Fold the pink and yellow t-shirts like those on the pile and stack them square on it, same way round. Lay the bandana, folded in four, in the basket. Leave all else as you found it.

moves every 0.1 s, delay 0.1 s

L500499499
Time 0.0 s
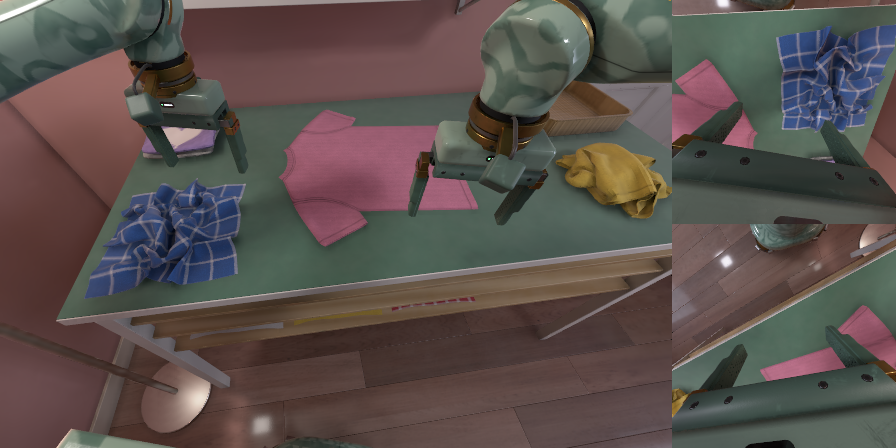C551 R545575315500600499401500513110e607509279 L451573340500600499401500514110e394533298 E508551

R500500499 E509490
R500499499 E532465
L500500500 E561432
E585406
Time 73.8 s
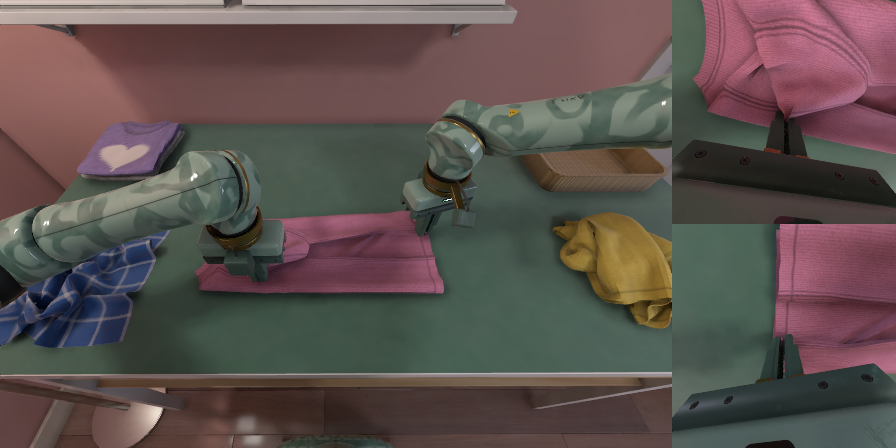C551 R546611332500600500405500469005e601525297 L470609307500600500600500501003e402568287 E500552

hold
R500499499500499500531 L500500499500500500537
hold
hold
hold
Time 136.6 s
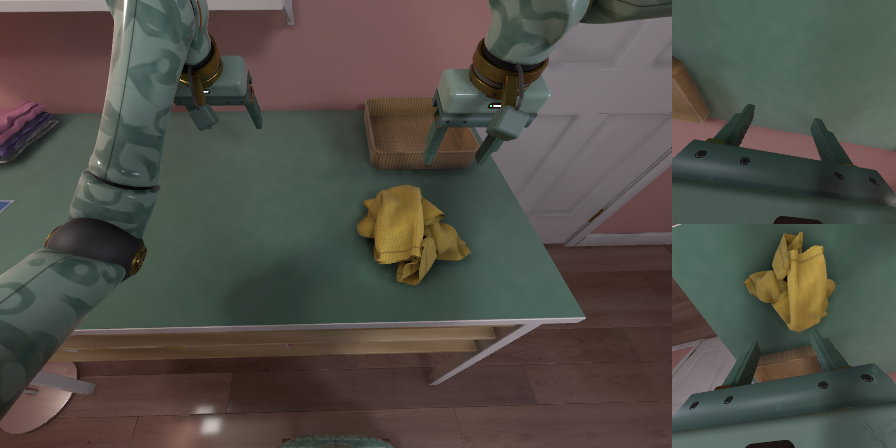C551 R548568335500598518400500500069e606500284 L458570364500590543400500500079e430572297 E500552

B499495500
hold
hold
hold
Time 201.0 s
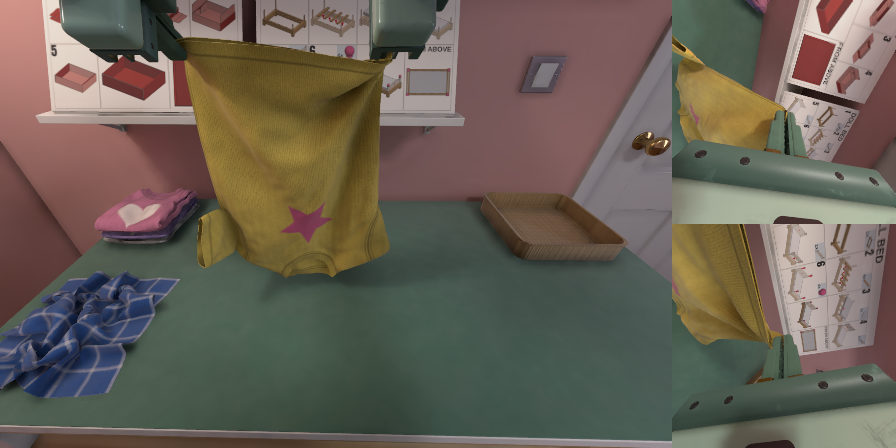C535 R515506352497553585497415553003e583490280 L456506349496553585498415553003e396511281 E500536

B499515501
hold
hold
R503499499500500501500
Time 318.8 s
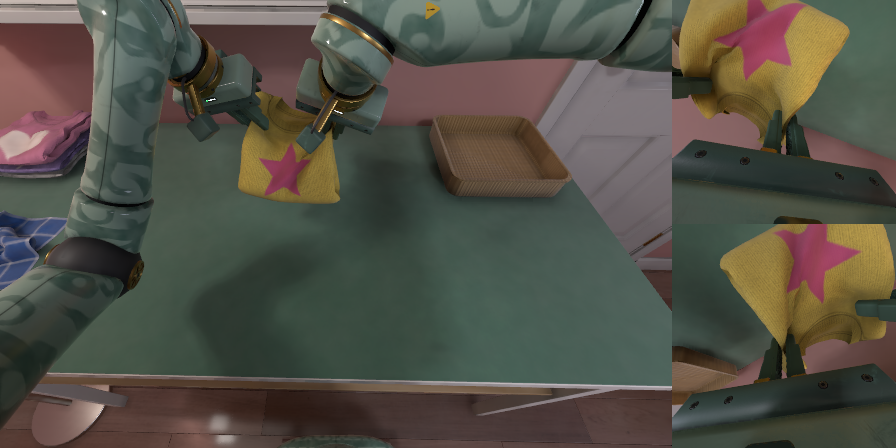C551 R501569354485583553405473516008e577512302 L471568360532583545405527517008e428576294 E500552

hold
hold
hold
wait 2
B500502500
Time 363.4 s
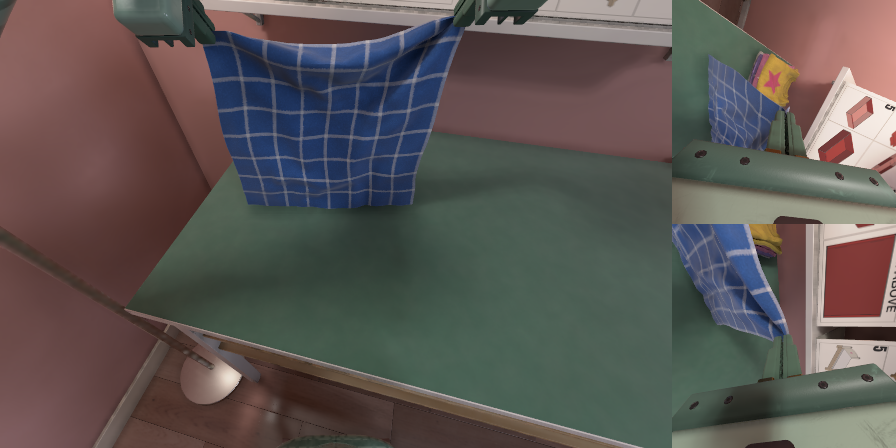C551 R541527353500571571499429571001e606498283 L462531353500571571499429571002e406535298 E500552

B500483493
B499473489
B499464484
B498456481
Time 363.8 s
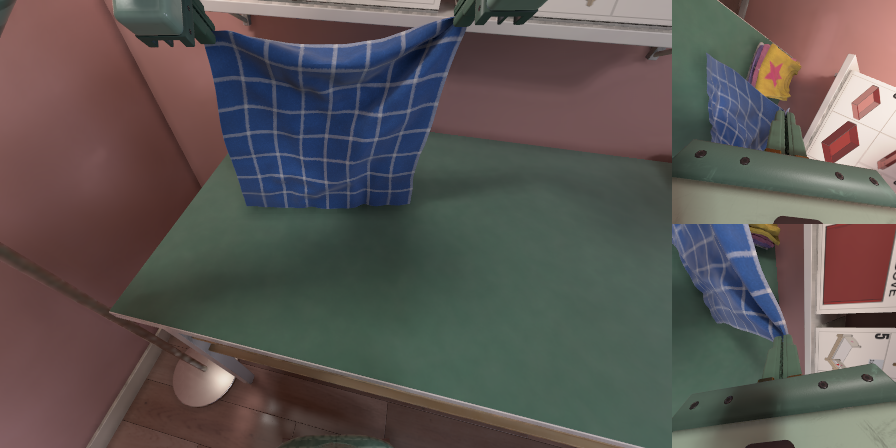C551 R541527353501571571499429571001e609498282 L462532353500571571499429571002e409535298 E500552

B498450479
B498445476
B498442474
B498441474
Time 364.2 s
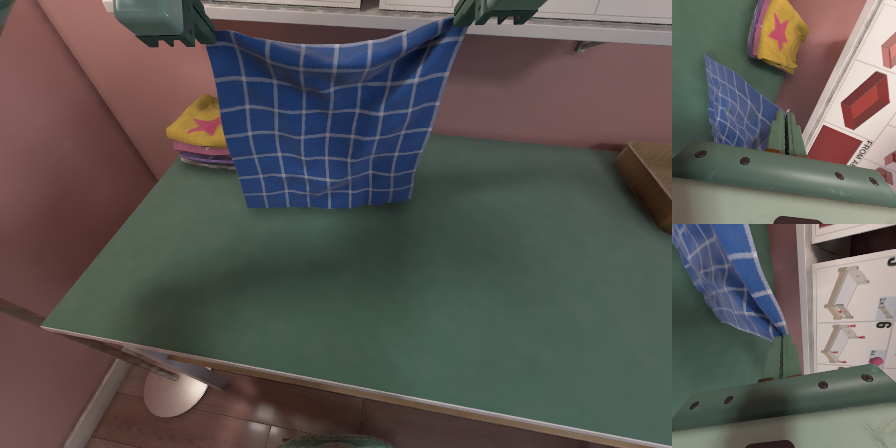C551 R541527353500571571499429571001e610498282 L462532353500571571499429571002e410535299 E500552

B498441475
B498443476
B498447477
B498453480
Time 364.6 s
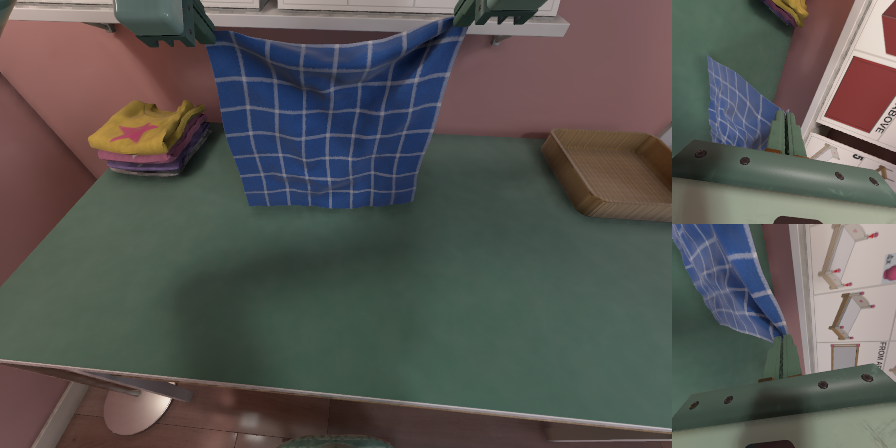C551 R541527353500571571499429571001e609498282 L462531353500571571499429571002e409535298 E500552

R499499499 B498461483
B499469487
B500479491
B500489495
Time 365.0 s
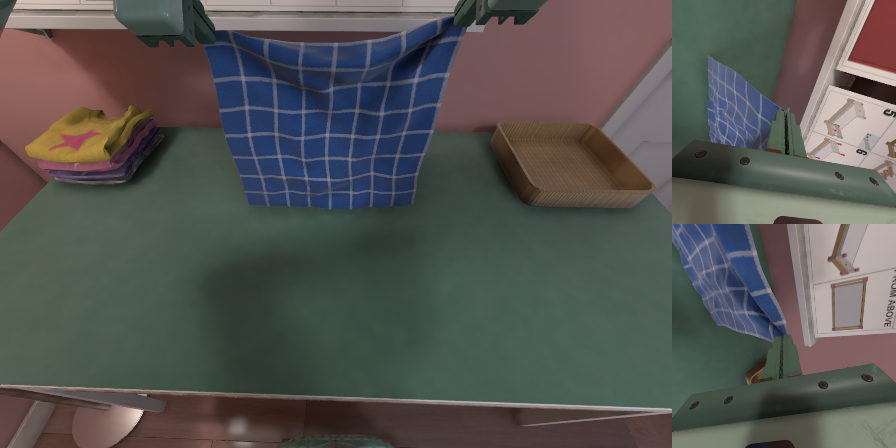C551 R541527353500571571499429571001e606499283 L462531353500571571499429571002e406535298 E500552

hold
hold
hold
hold
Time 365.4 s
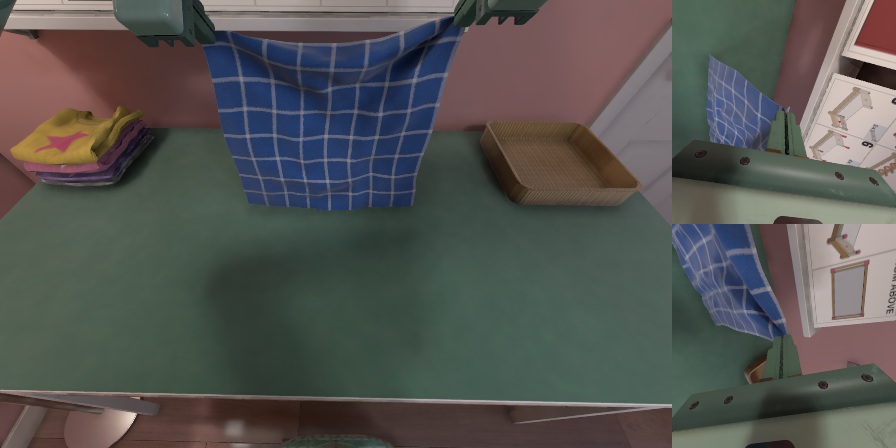C551 R541527353500571571499429571001e606499283 L462531353500571571499429571002e406535298 E500552

hold
hold
hold
hold
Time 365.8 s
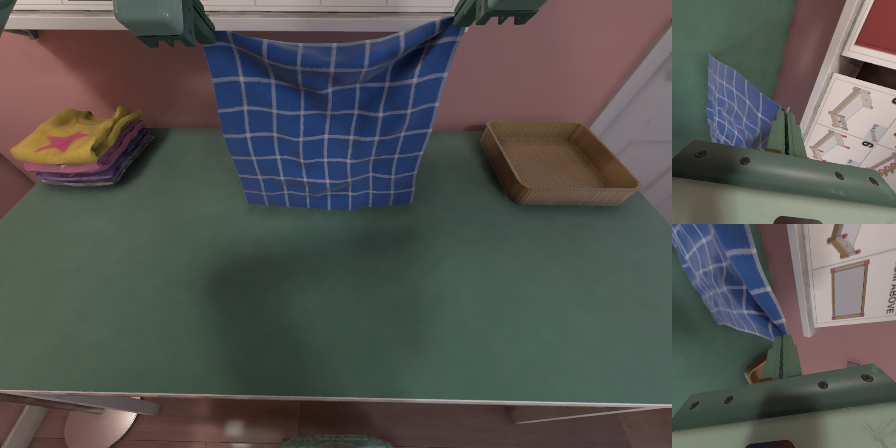C551 R541527353500571571499429571001e606499283 L462531353500571571499429571002e406535298 E500552

hold
hold
hold
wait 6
R500500505 L500499505
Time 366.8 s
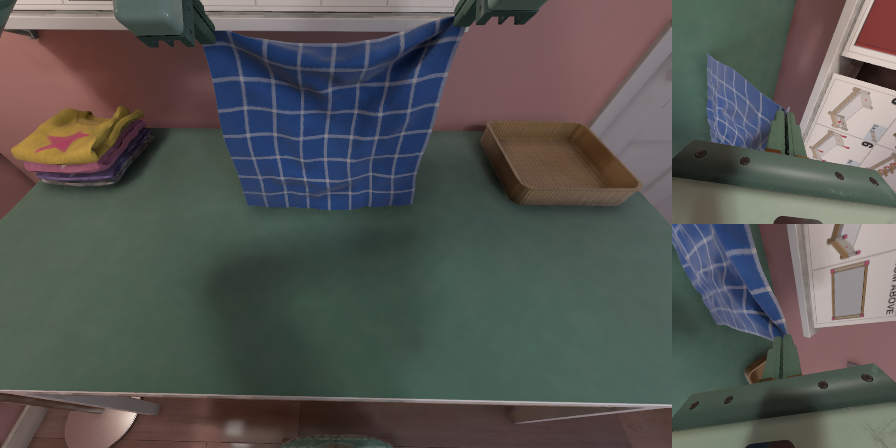C551 R541527353500571571499429571001e606499283 L462531353500571571499429571002e406535298 E500552

R500500512 L499500512
R501502520 L498502518
R501505521500499501500 L498505519500499501500
R501511506 L499511505
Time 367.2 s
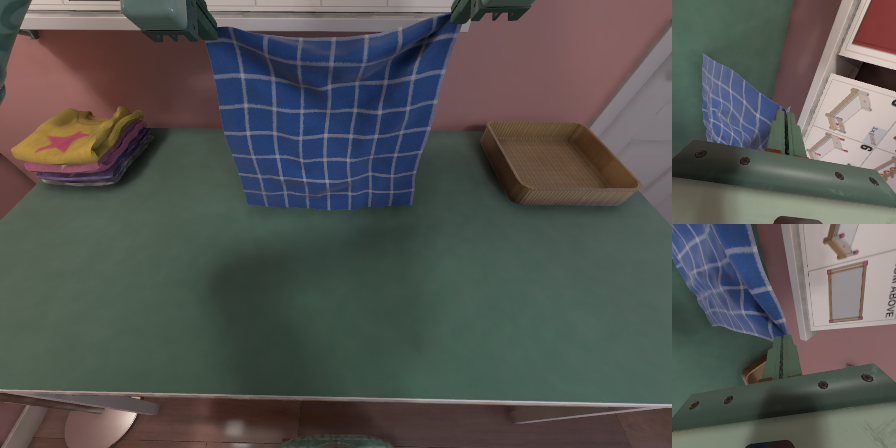C551 R542528359500571570499430571001e604500286 L462532359500571570499430571002e409538299 E500552

R501516488500500500500 L501516487500500500500
R500517478500500500500 L500518478
R499519476499500500500 L500519478498500500500e489508494
R500521478498500500500 L500521480497500500500
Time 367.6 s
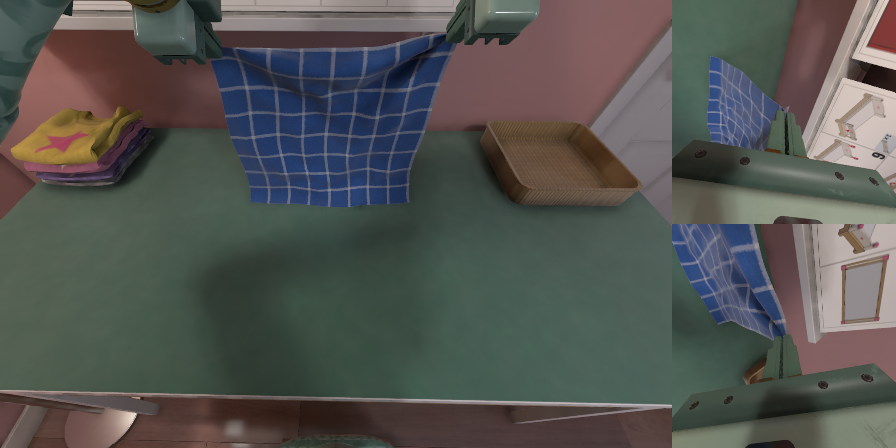C551 R542535355499571570499430571001e608503285 L462539354499571571499429571002e405542297 E500552

R501522479497500500500 L501521481497500500500
R501521480 L500521481497500500500
R500521479498500500500 L500521481
R500522480497500500500 L500521482498500500500
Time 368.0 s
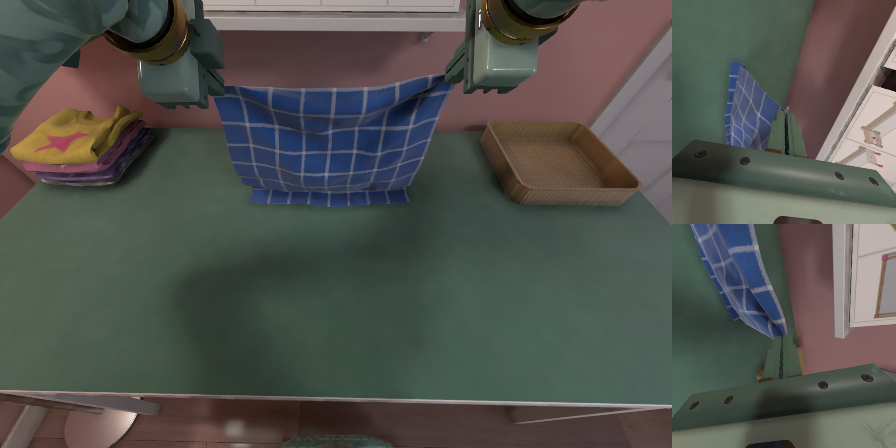C551 R542544346499573568499432573001e611506283 L462548346499574568499432574002e401544294 E500552

R500523481497500500500 L500522482497500500500
R500523482497500500500 L500522483496500500500
R500523482497500500500 L501522483496500500500e496510495
R500524482496500500500 L501522484497500500500
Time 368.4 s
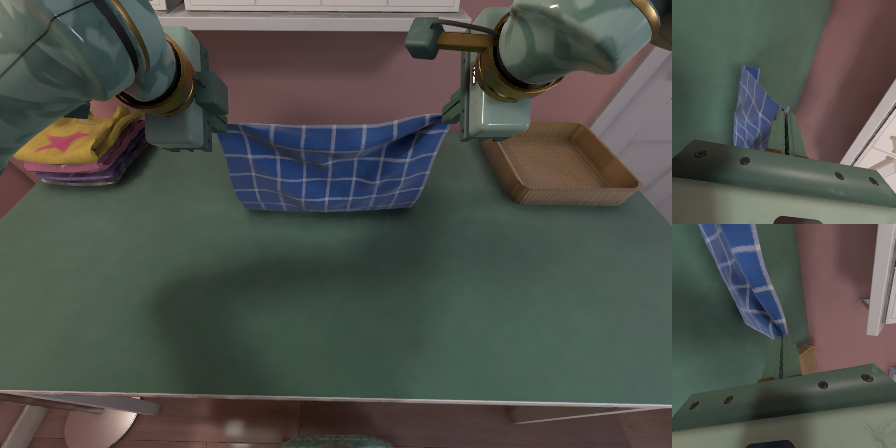C551 R542556337499576565499435576001e613509283 L462559337499577564499436577002e398548292 E500552

R501524482496500500500 L500523484497500500500
R501524483496500500500 L500523484496500500500
R500524484497500500500 L500522485496500500500
R500520487498500500500 L500518488497500500500
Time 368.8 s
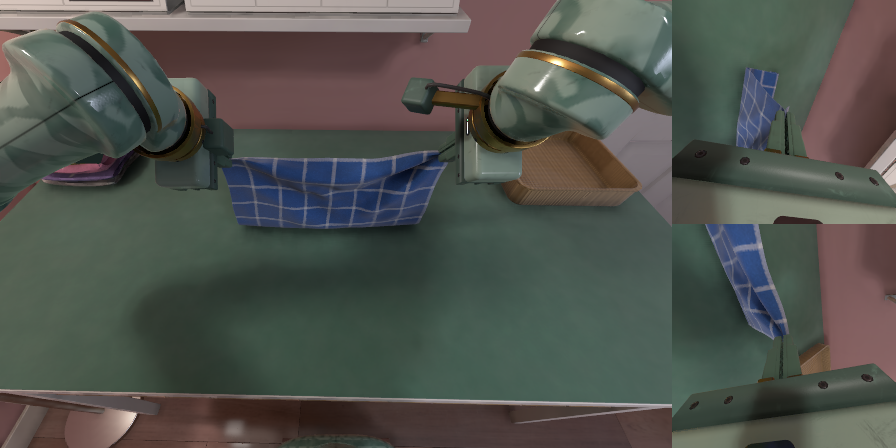C551 R542567330499580561499439580001e614513284 L462569331499580560499440580002e396552289 E500552

R500514490498500500500 L500513492
R500507495 L500507496
R500502498 L500502498499500501500
hold
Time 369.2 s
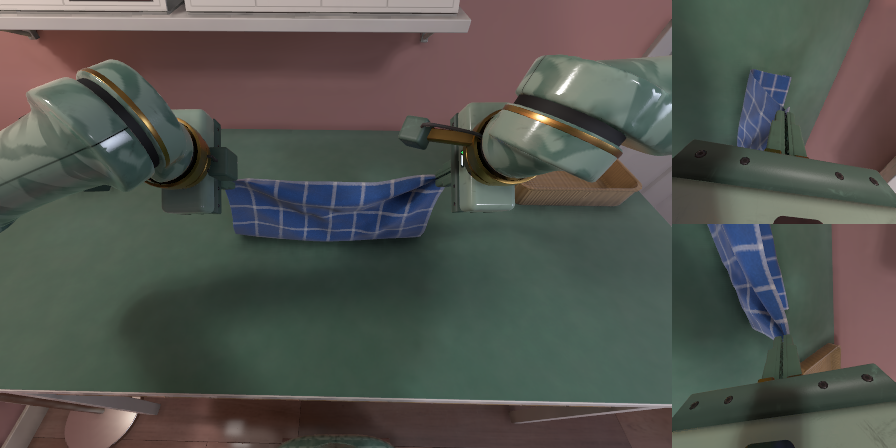C551 R542571327499581559499441581001e614515285 L462573329499581559499441581002e395554288 E500552

hold
hold
B497500500
B487499501
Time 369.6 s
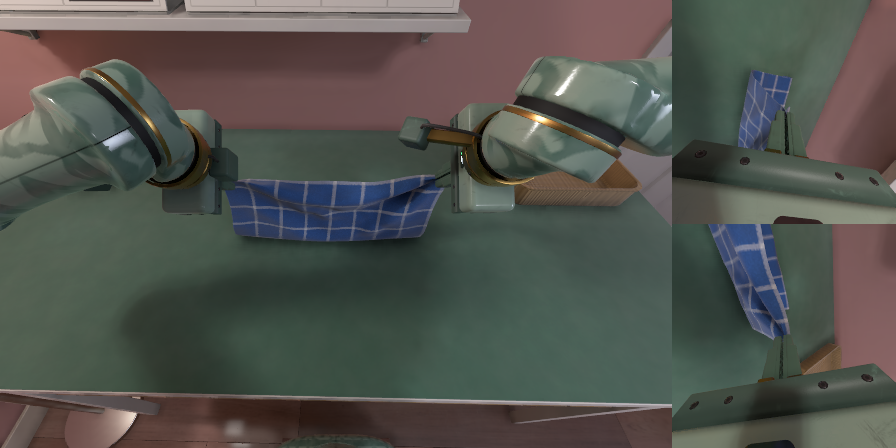C551 R542571327499581559499441581001e614515284 L462573329499581559499441581002e395554288 E500552

R500499498 B471499502
B458498503
B452498503
B452499503
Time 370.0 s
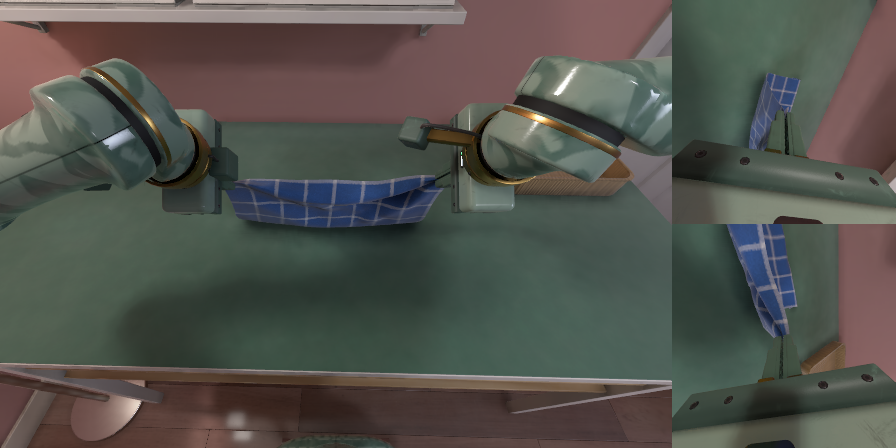C551 R542570327499581559499441581001e614515283 L462573329499581559499441581002e395554286 E500552

B461499503
B475499502
hold
hold
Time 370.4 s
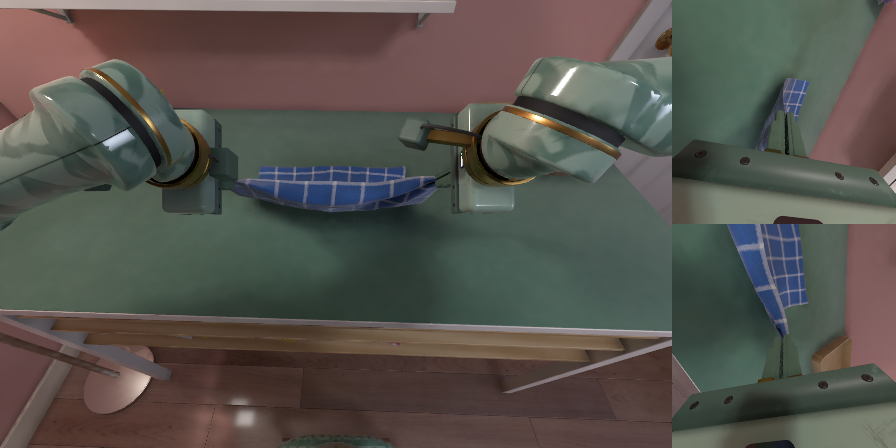C551 R542570327499580559499441580001e614515286 L462573329499581559499441581002e395554289 E500552

hold
hold
hold
hold
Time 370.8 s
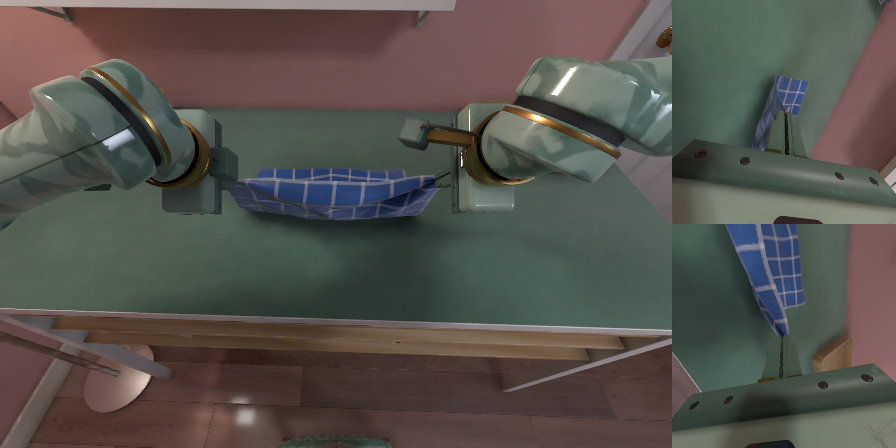C551 R542570327499581559499441581001e614515285 L462573329499581559499441581002e395554289 E500552

hold
hold
hold
hold
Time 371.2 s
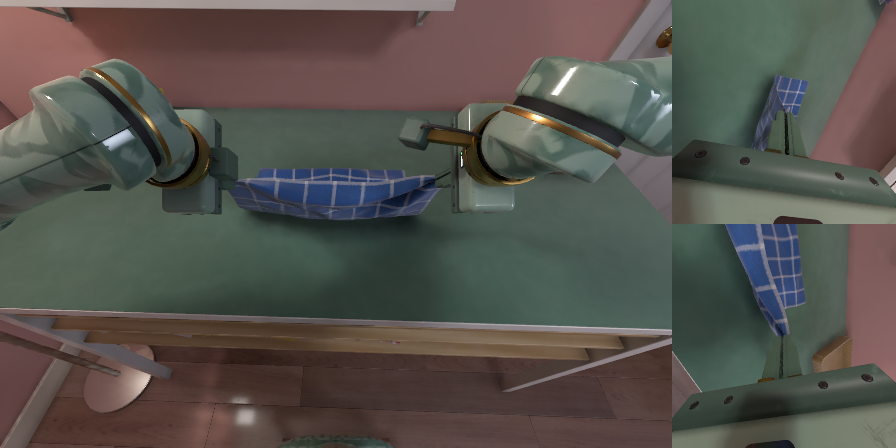C551 R542571327499581559499441581001e614515285 L462573329499581559499441581002e395553288 E500552

hold
R500503496499500500500 L500503496499500500500
R500508491497500500500 L500507492498500500500
R500513486496500500500 L500512487496501500500
R500517483495501500500 L500516484494501500500
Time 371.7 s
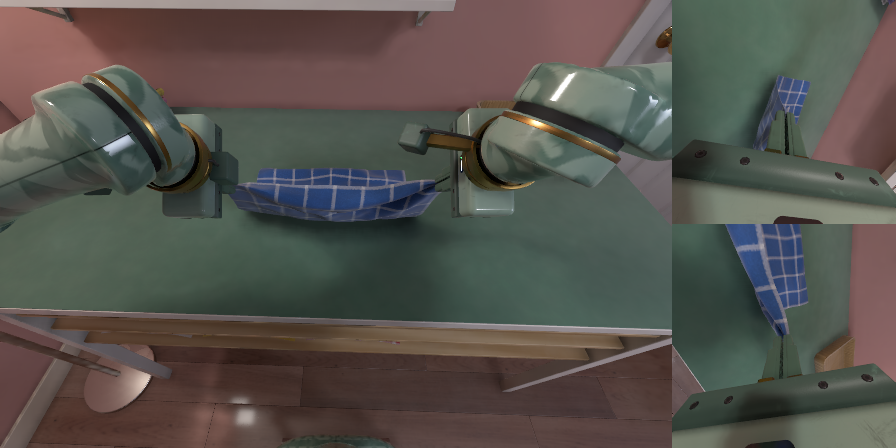C551 R542573325499582557499443582001e614516285 L462575327499582557499443582002e394554288 E500552

R500519482494501500500 L500518483494501500500
R500519481494500500500 L500518483494501500500
R500519481494500500500 L500518483494500500500
R500519482494501500500 L500519483493500500500
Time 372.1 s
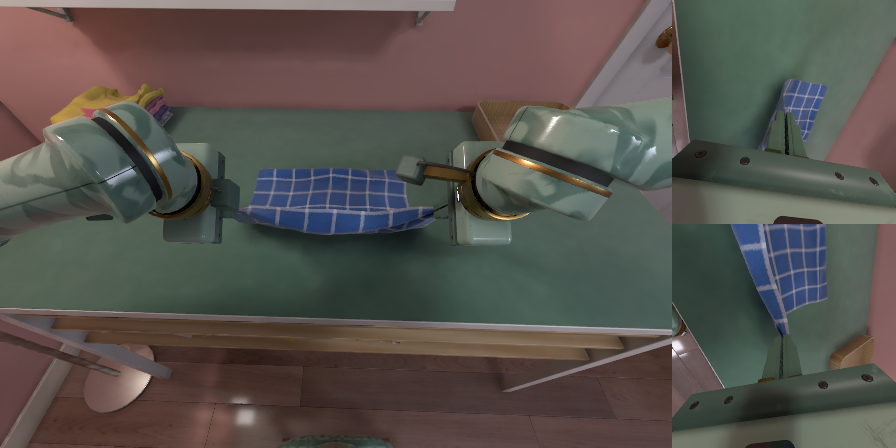C551 R542581317500587550500450587001e613520287 L462583320500587550500450587002e393557286 E500552

R500520483493501500500 L500518484493501500500
R500520482493500500500 L500518484493500500500
R500520482493500500500 L500518483493500500500e500511495
R500519483493500500500 L500518484493500500500
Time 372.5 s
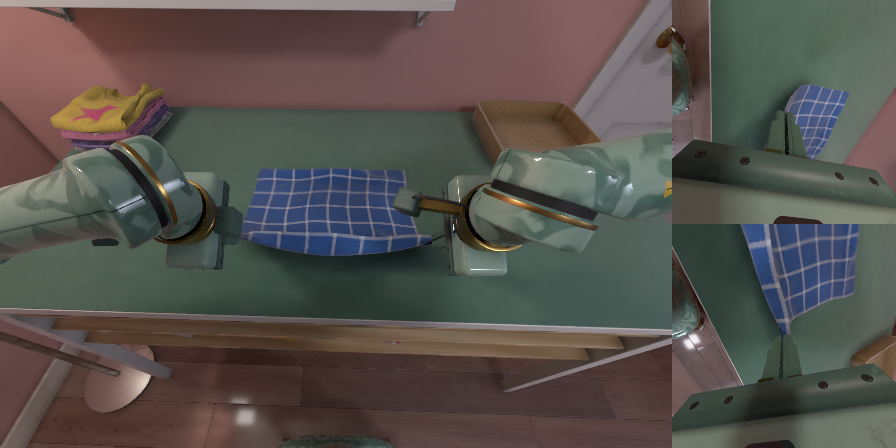C551 R542590309500591541500459591001e613524288 L462591313500591541500459591002e392560284 E500552

R499520483493500500500 L500519484493500500500
R500520483493500500500 L500518485493500500500
R500516486494500500500 L500514487495500500500
R500511490496500500500 L500510490496500500500
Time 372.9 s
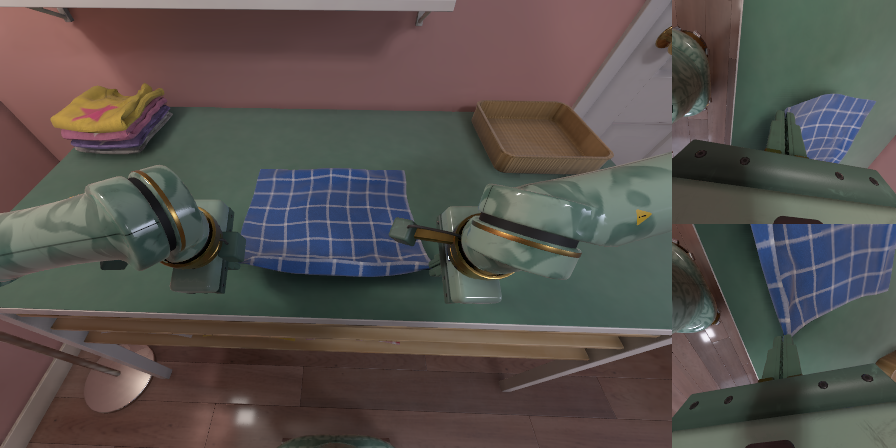C551 R542599302500595531500469595001e612529290 L462599306500595531500469595002e392564281 E500552

R500506495 L500505495
hold
hold
hold
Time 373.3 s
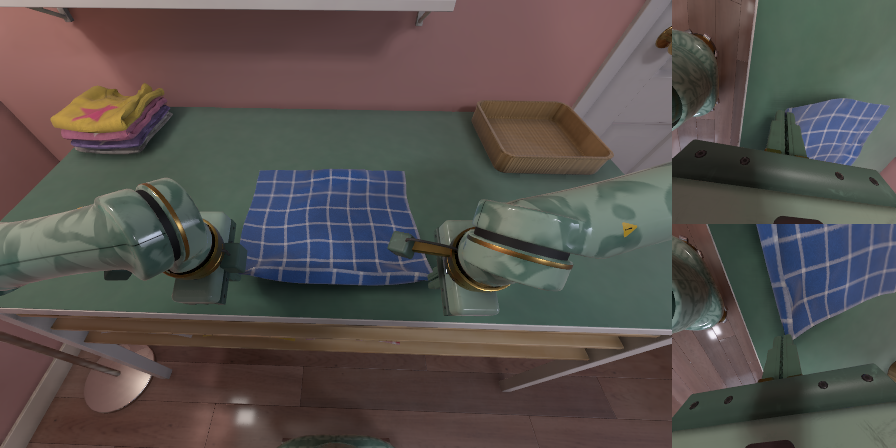C551 R542601300500596529500471596001e612530290 L462601305500596529500471596002e392565281 E500552

B499500500
B493500500
R500499499 B481500500
B472500500
B475500500
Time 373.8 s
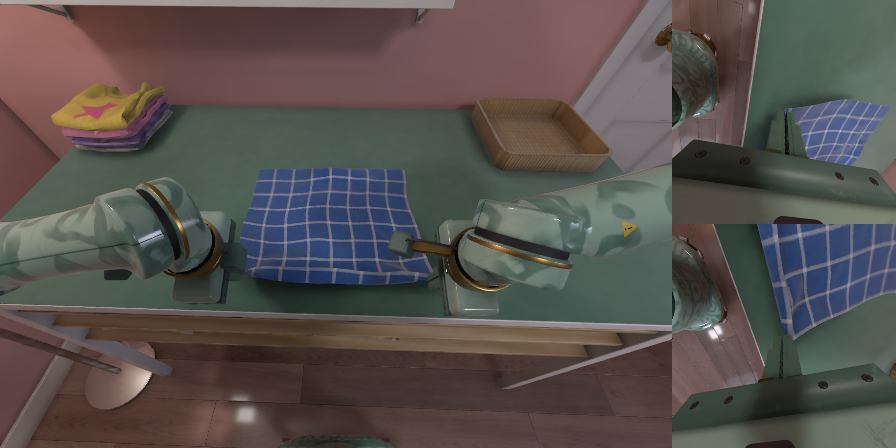C552 R542601300500596529500471596001e612530287 L462601304500596529500471596002e392565279 E500552

B487500500
hold
hold
hold
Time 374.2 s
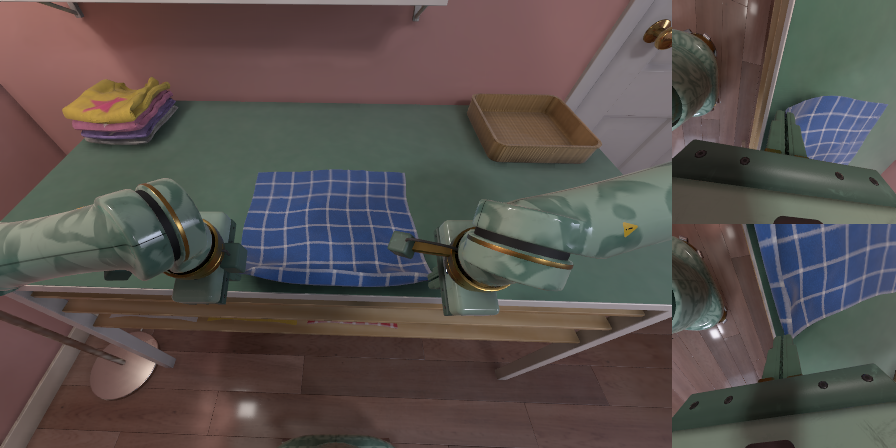C552 R542601300500596529500471596001e612530289 L462601304500596529500471596002e392565280 E500552

hold
hold
hold
hold
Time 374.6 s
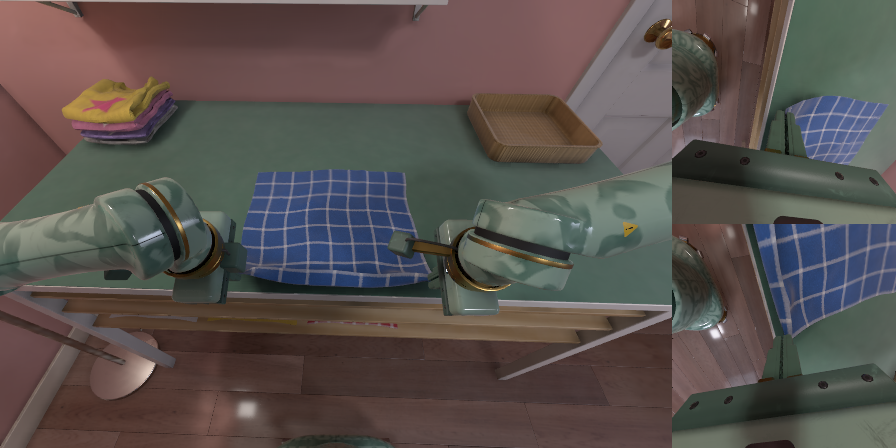C551 R542601300500596529500471596001e612530290 L462601304500596529500471596002e392565281 E500552

hold
hold
hold
R500496503499500500500 L499496503499500500500
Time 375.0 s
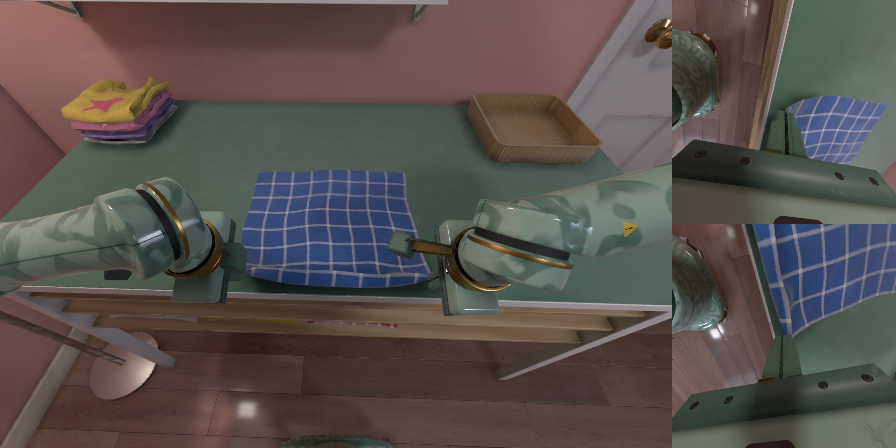C551 R542601301500596529500471596001e612530290 L462601305500596529500471596002e392565281 E500552

R499492507498500500500 L499492506498500500500
R498490513497500500500 L498490511497500500500
R498489518496500500500 L497490515496500500500
R498490520495499500500 L496491517495500499500
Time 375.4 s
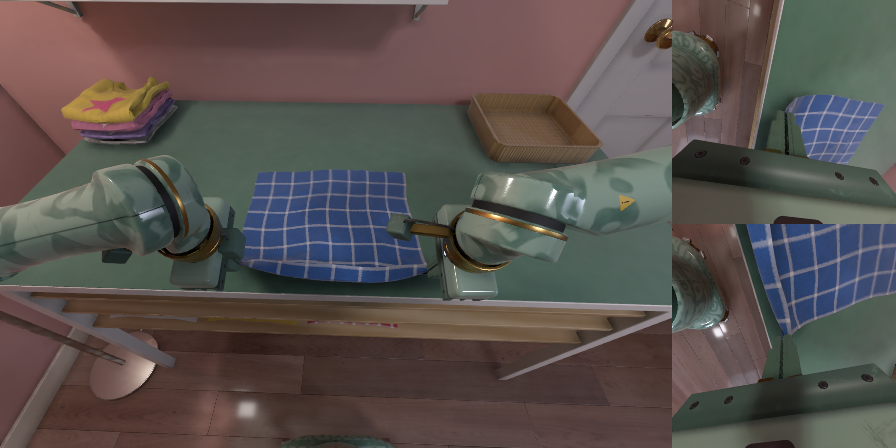C551 R542597306500597525501475597001e612528290 L461597309500597525500475597002e392561283 E500552

R498491521494499500500 L496493517494500499500
R498493522494500500500 L496496517494500500500
R497495521495500500500 L497497517495500500500
R498497517496500500500 L498498514496500500500
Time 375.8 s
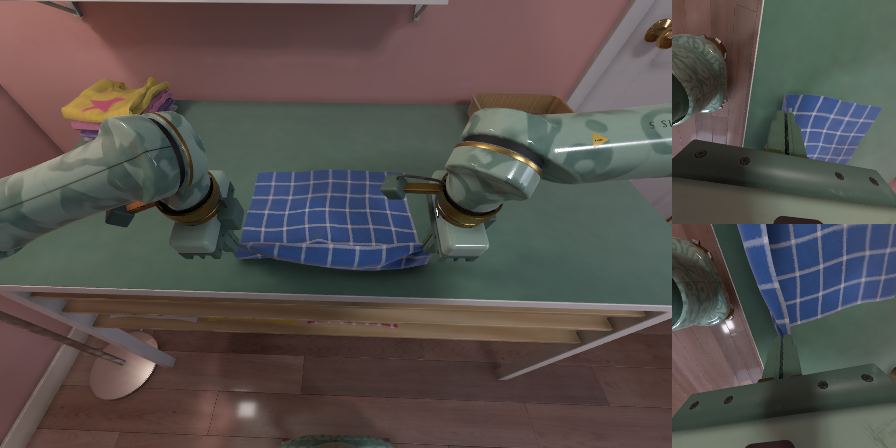C551 R541594315500599517500483599001e610526291 L460595317500599516500484599002e393559285 E500552

R499497512497500500500 L498498510
R499498506 L499499505499500500500
hold
R500500500
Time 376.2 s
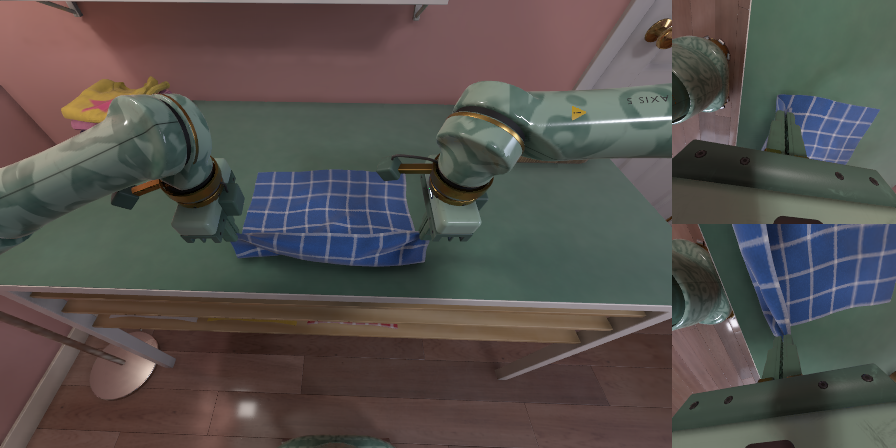C551 R540594319500599514500486599001e609526292 L459595320501599514500486599002e394559285 E500552

hold
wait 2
B503500500
B507500500
B510500500
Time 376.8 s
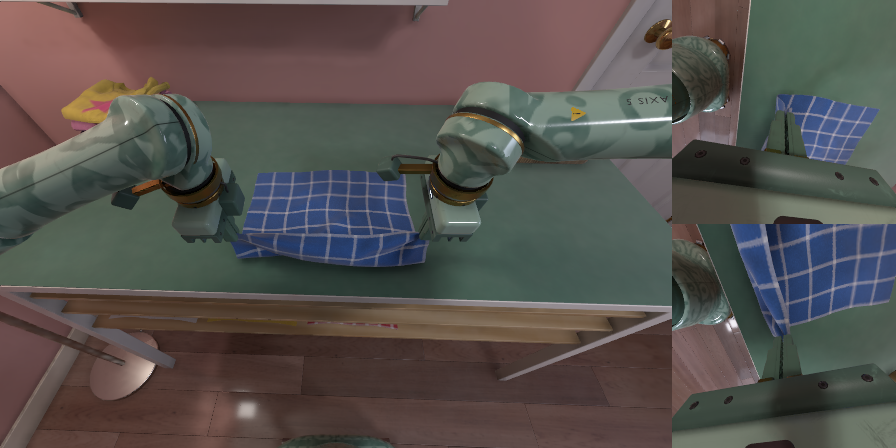C551 R540594319500599514500486599001e609526292 L459595320501599514500486599002e394559286 E500552

B513500500
B517500500
B520500500
B521500500
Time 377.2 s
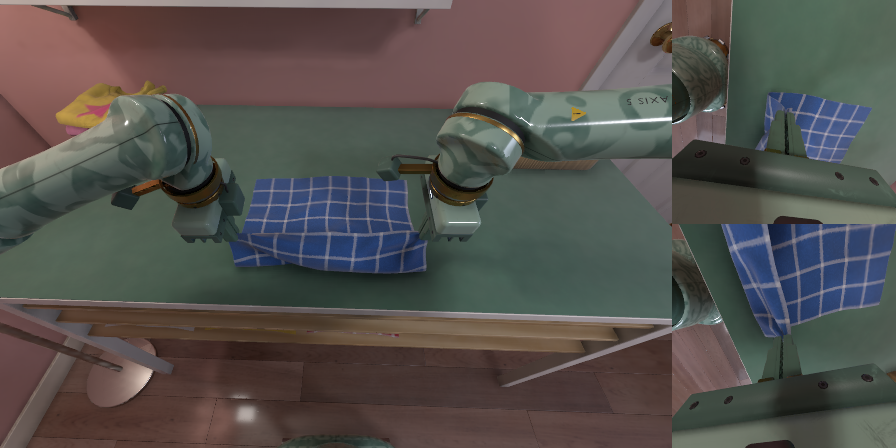C551 R540594319500599514500486599001e609526292 L459595320501599514500486599002e394559286 E500552

B522500500
B523500501
B524500501
B524500500
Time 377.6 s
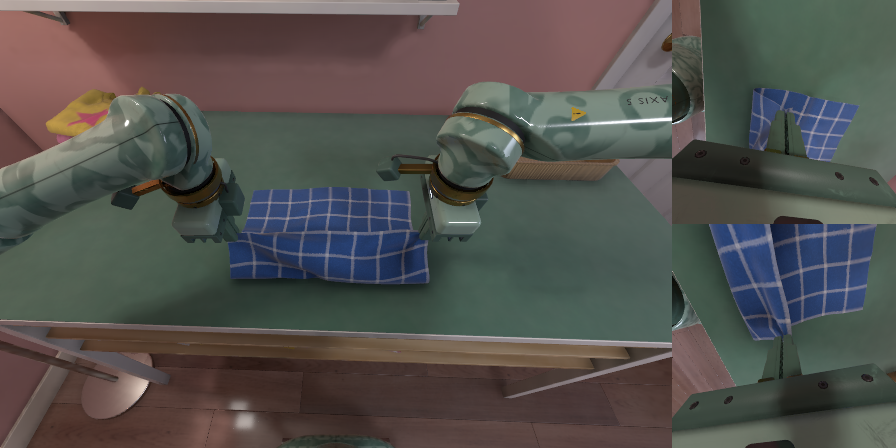C551 R540594319500599514500486599001e609526292 L459595320501599514500486599002e394559286 E500552

B523500500
B520500500
B518500500
B516500500
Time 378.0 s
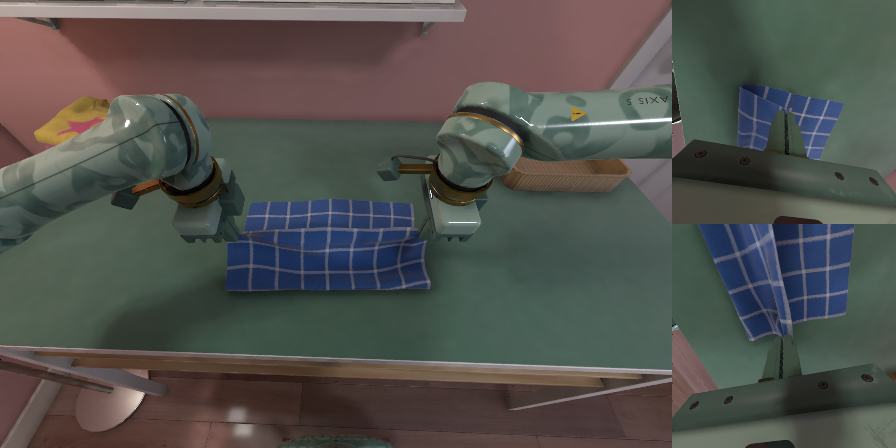C551 R540594319500599514500486599001e609526292 L459595320500599514500486599002e394559285 E500552

B513500500
B509500500
B506500500
hold
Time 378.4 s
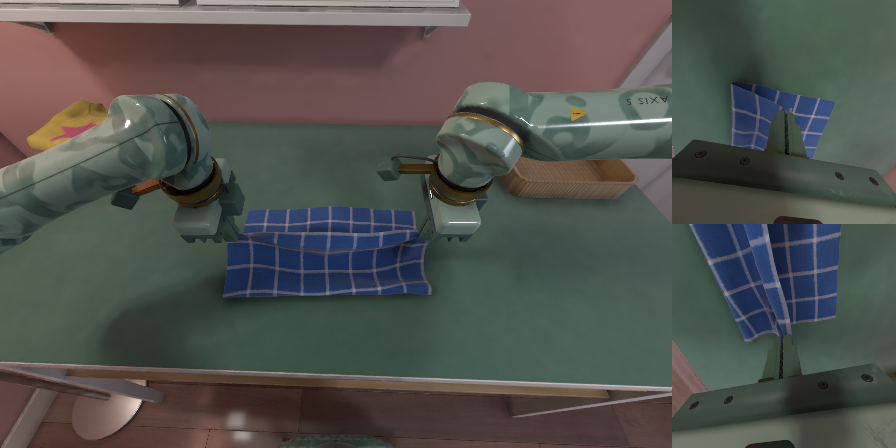C551 R540594319500599514500486599001e609526292 L459595320500599514500486599002e394559285 E500552

hold
hold
R500501503499500500500 L500501501499500500500
R500502508498500500500 L500503504498500500500
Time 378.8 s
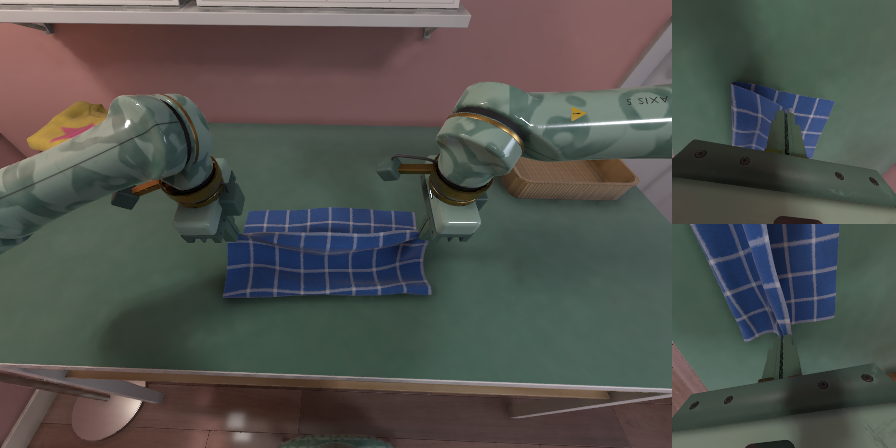C551 R540594319500599514500486599001e609526292 L459596320500599513500487599002e394559286 E500552

R500504512496500500500 L500505507496500500500
R500506515495500500500 L499506509495500500500
R501507516495500500500 L499507510495500500500
R501508516495500500500 L500507511496500500500
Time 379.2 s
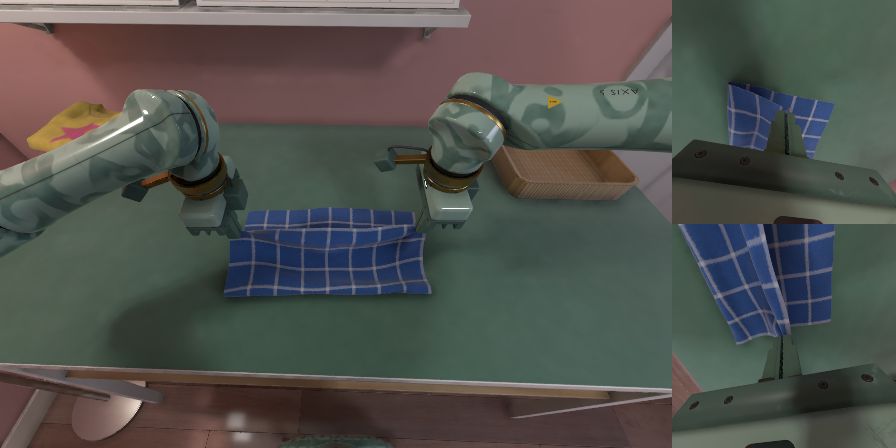C551 R540596326500600507500493600001e606528294 L459598324500600506500494600002e396560287 E500552

R500509516496500500500 L500507511497500501500
R500510516497500500500 L500508511497500501500
R500510515498500500500 L500508512498500500500
R500511514 L499508512498500500500
